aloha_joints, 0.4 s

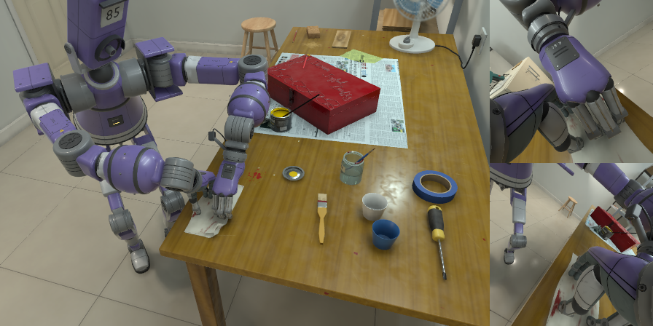R joints 124 -6 -84 42 120 -87 -89, 545 131 15, 2 3 -100, -71 70 1, 51, tips 15 11 124, 21 78 125, 4 77 125, -13 77 122. L joints 130 57 -95 99 95 -48 -5, 593 177 15, -2 -4 -100, -71 70 -2, 49, tips 14 -13 124, 21 -77 125, 4 -77 125, -13 -76 121. Torso joints 213. Camera 1293 -64 767, -71 32 -63, 45 89 -6
[2.265, 0.995, -1.665, 1.720, 1.661, -0.830, -0.081, 0.51, 0.014, -0.013, 0.124, 0.021, -0.077, 0.125, 0.004, -0.077, 0.125, -0.013, -0.076, 0.121, 2.171, -0.102, -1.471, 0.739, 2.090, -1.523, -1.549, 0.53, 0.015, 0.011, 0.124, 0.021, 0.078, 0.125, 0.004, 0.077, 0.125, -0.013, 0.077, 0.122, 0.213]

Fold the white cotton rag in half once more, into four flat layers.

[2.252, 0.996, -1.667, 1.715, 1.664, -0.816, -0.091, 0.27, 0.015, -0.019, 0.125, 0.021, -0.068, 0.125, 0.004, -0.070, 0.125, -0.013, -0.068, 0.121, 2.161, -0.111, -1.473, 0.715, 2.091, -1.527, -1.565, 0.45, 0.015, 0.013, 0.124, 0.021, 0.073, 0.125, 0.004, 0.070, 0.125, -0.013, 0.069, 0.122, 0.213]
